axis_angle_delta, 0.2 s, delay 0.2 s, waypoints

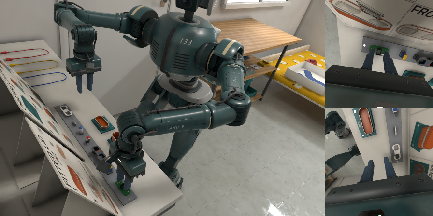R 425 -152 892, -1 1 -100, 97 -26 -1, 28. L 586 199 815, 0 0 -100, -26 -97 0, 26. Base. Camera 959 471 1429, -72 -38 -58, -57 80 17

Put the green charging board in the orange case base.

right position: 0.0 0.0 0.0; rotation: -0.24 0.41 0.88 0.1
left position: 0.0 -0.1 -1.3; rotation: 0.01 0.04 -1.00 0.4
base: -0.1 0.0 0.0
